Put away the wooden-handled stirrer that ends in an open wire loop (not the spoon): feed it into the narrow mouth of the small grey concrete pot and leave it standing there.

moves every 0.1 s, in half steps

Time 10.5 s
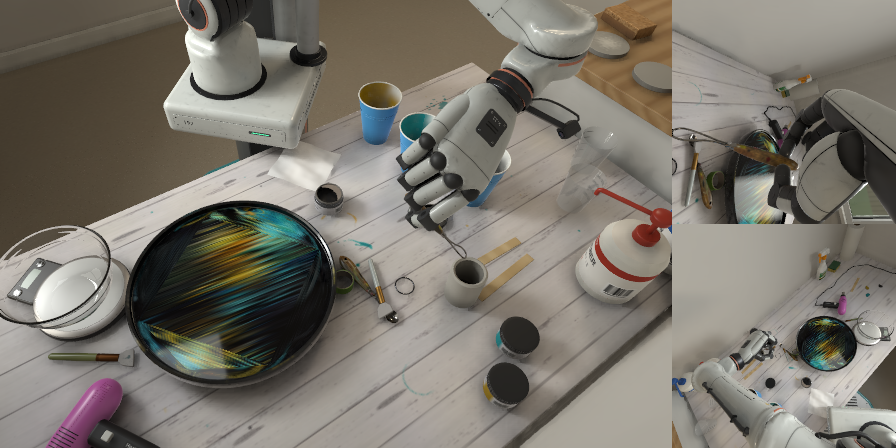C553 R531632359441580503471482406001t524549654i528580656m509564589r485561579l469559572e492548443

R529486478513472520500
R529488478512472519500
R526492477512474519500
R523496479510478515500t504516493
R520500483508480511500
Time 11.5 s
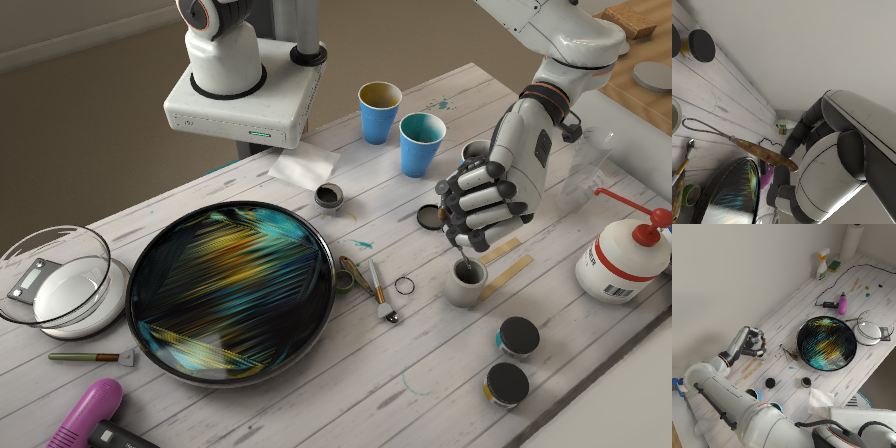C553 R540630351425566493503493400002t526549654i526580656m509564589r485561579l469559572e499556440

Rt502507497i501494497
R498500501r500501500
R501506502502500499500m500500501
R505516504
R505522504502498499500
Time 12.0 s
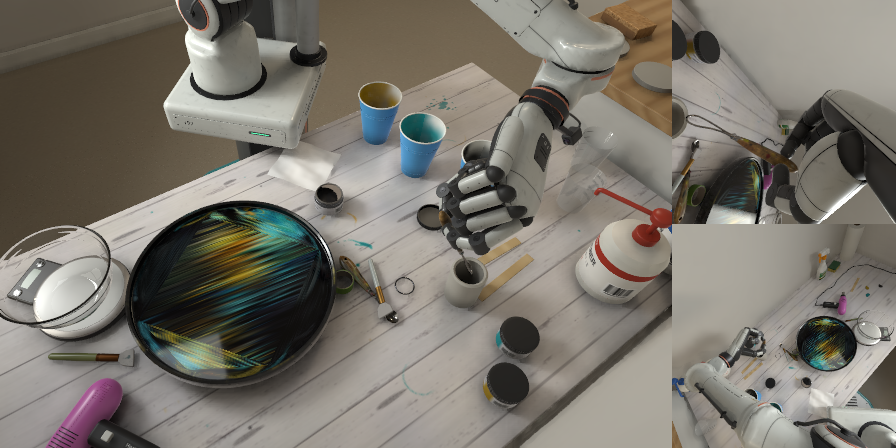C553 R541633352425566494503494400002t526549654i526581657m509564589r486561579l469559572e500557440

R505528502502498499500
R506536499504498498500
R507540501
R508540503t500508497i501492496
R508540503t500507497i501493497
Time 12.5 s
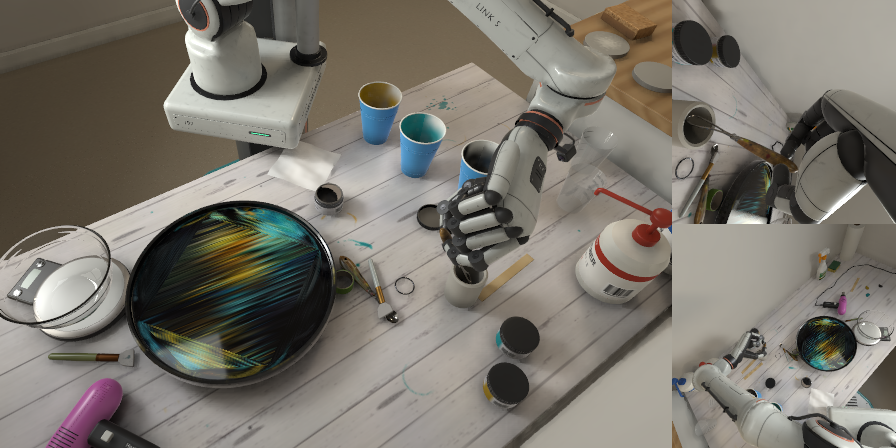C553 R543644352425566494504496400002t526549654i526581657m509564589r486561579l469559572e503561438

R508538503
R505532502
R505526502
R505520502
R503514501
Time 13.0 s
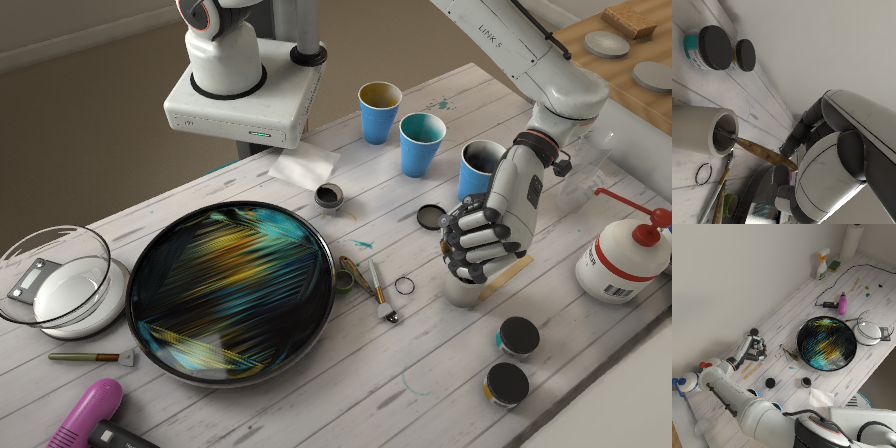C553 R545652352425566494504496400002t526549654i526581657m509564589r486561579l469559572e506565437

R501510502
hold
hold
hold
Rt500503498i501496498
Rt499500500i500499500
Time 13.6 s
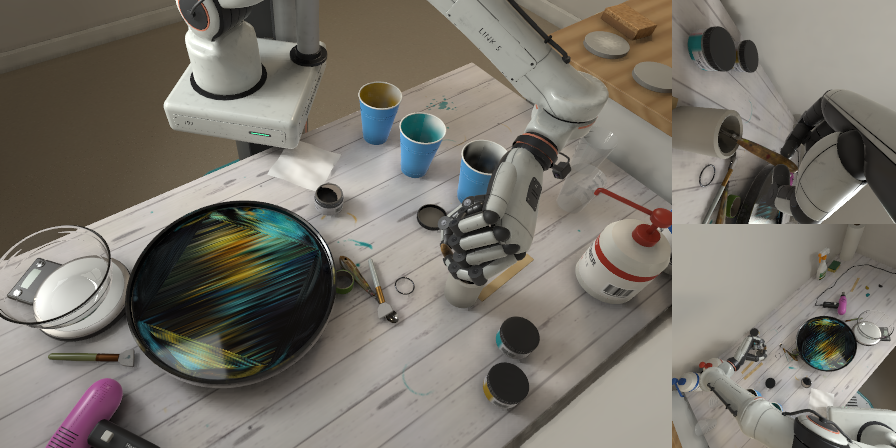C553 R546653352426567494504496400003t526548654i526581657m509564589r486561579l469559572e506566437

Rt500499500i500501500
Rt501499500i500502500
Rt501498500i500502500
Rt500497500i499503500
Rt499492500i499509499m500498506r500498505l501498505
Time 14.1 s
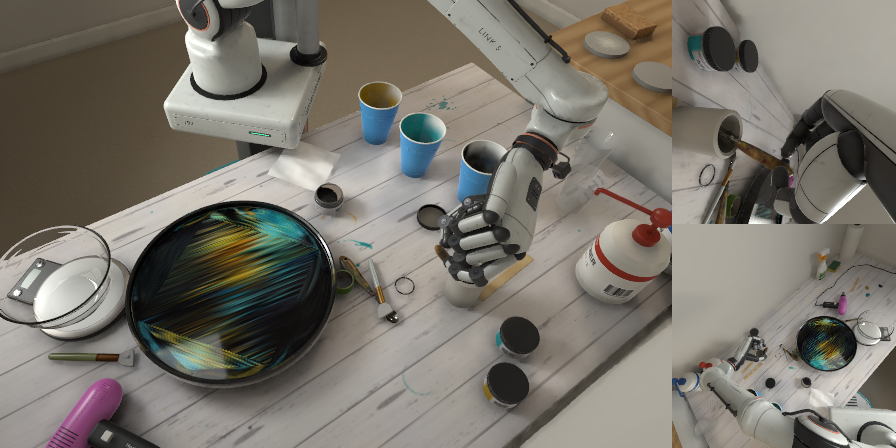C553 R546653352426567494504496400008t526545654i525585657m509564589r486561579l469559572e506566437

Rt498491500i498511499m500499508l500498504
Rt499494500m500500508r500497509l501497508
Rt499498500m500500509r500499506l501499504
Ri500501500m500499507r500501505
Rm500499506r500500503l501500502
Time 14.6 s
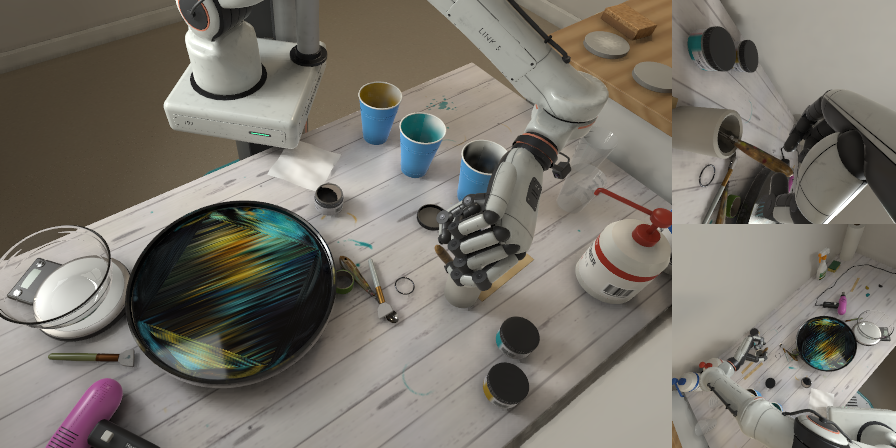C553 R546653352426567494504496400020t524537654i524595656m509562603r486559590l469556580e506566437

R503494501r500500503
R508488503l500500502
R517478502r500499502l500500503
R526466502
R531452504r500499501
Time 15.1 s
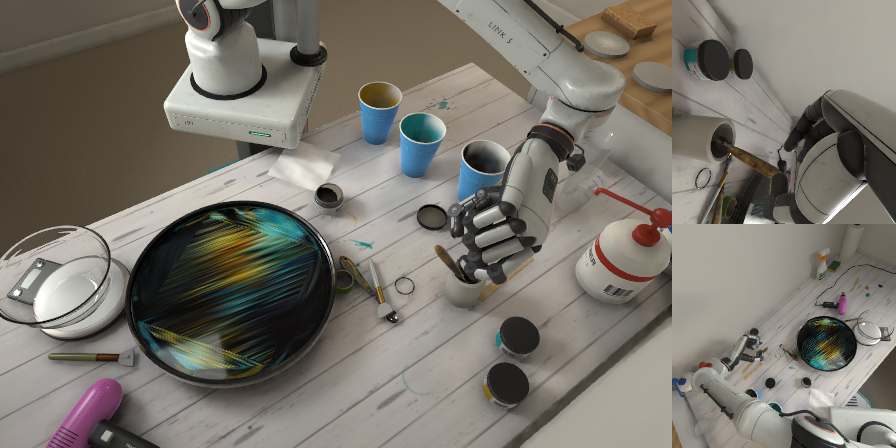C553 R551647352426567494504496400020t524537654i524595656m509562605r486558593l469556584e508567437

R534438505
R532434506
R525440505
R517450502
R510462502
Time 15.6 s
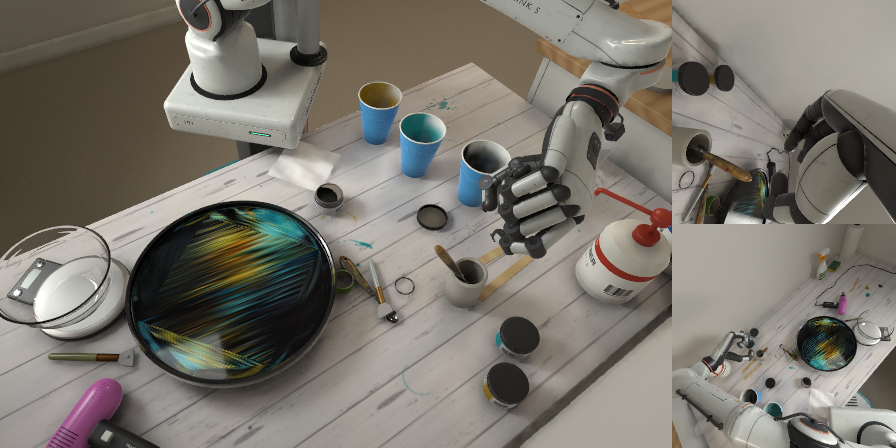C553 R558632353426567494504496400020t524537654i524595656m509562605r486557593l469556584e510570438

R503478501
R500490500
hold
hold
hold
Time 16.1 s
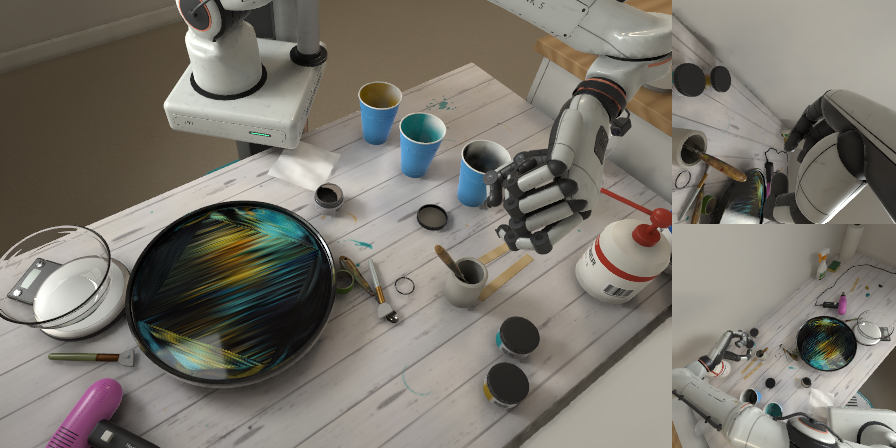C553 R559630353426567494504496400020t524537654i524595656m509562605r486557593l469556584e510571438

hold
hold
hold
hold
hold
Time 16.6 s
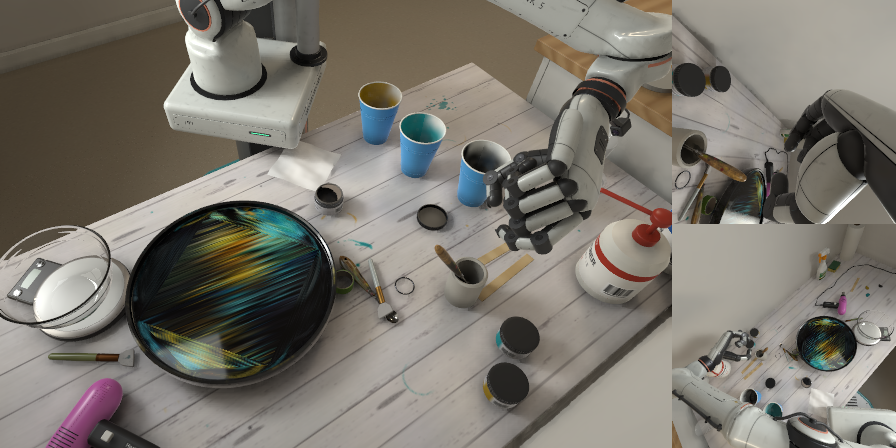C553 R559630353426567494504496400020t524537654i524595656m509562605r486557593l469556584e511571438

done
